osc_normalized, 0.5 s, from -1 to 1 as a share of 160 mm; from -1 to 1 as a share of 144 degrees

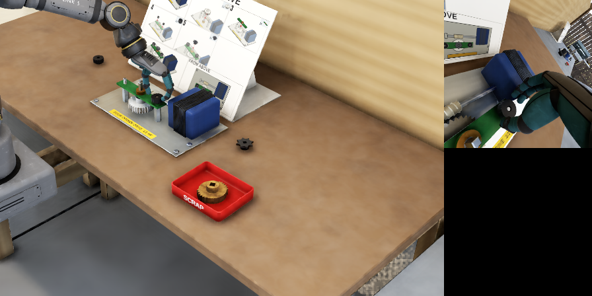R 505 -52 89, 0 1 -100, 33 -94 -1, 36, tips 13 15 105, 20 64 105, 5 63 105. Base. Camera -466 -1299 1058, 56 59 -58, 73 -68 2

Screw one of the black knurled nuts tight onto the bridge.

[0.007, -0.007, -0.008, 0.000, -0.003, 0.309, 0.14, 0.000, 0.000, 0.000, 0.000, 0.000, 0.000, 0.000, 0.000, 0.000, 0.000, 0.000, 0.000]
